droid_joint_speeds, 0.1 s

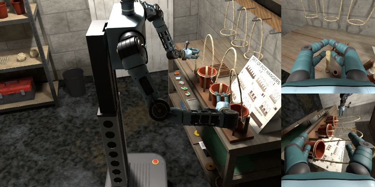R joints 21 31 -15 68 102 -88 -85, 475 -177 1012, -3 92 -38, 18 38 91, 100, tips 19 -58 131, 19 58 131, -19 58 131, -19 -58 131. L joints 44 65 -110 83 -35 -68 -119, 460 532 926, 80 53 -26, 55 -83 0, 0, tips 18 8 130, 19 -6 130, -19 -11 131, -19 12 131. Torso joints 877. Base. Camera 190 -1320 1931, -7 81 -59, 100 4 -7

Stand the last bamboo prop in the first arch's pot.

[0.00, 0.00, 0.00, 0.00, 0.00, 0.00, 0.00, 0.10, 0.000, 0.000, 0.000, 0.000, 0.000, 0.000, 0.000, 0.000, 0.000, 0.000, 0.000, 0.000, 0.00, -0.01, 0.01, -0.01, 0.00, 0.01, 0.00, 1.00, 0.000, 0.000, 0.000, 0.000, 0.000, 0.000, 0.000, 0.000, 0.000, 0.000, 0.000, 0.000, 0.000, 0.000, 0.000, 0.00]
